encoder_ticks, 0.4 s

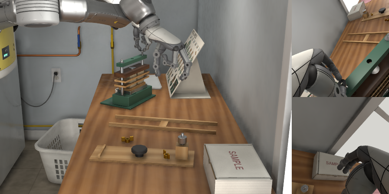R joints 91 69 -86 111 63 -81 97, 703 -296 302, 0 0 -100, 86 -51 0, 66, tips 12 10 134, 26 92 136, 7 92 135, -11 44 71. L joints 91 89 -114 87 -32 39 116, 621 424 225, 0 0 -100, -69 72 0, 6, tips 17 -36 123, 18 -67 124, 7 -48 70, -11 -46 62. Torso joints 732. Base. Camera 606 -1577 639, 2 95 -31, 100 -2 0
3079,2830,1064,3313,2761,1129,3149,66,12,10,134,26,92,136,7,92,135,-11,44,71,3082,3056,747,3037,1679,2491,3372,6,17,-36,123,18,-67,124,7,-48,70,-11,-46,62,732,0,0,2048

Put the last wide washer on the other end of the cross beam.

3079,2829,1064,3313,2761,1129,3148,66,12,10,134,26,92,136,7,92,135,-11,44,71,3078,3055,748,3036,1681,2489,3368,0,17,-41,121,19,-62,122,7,-48,70,-11,-46,62,732,0,0,2048
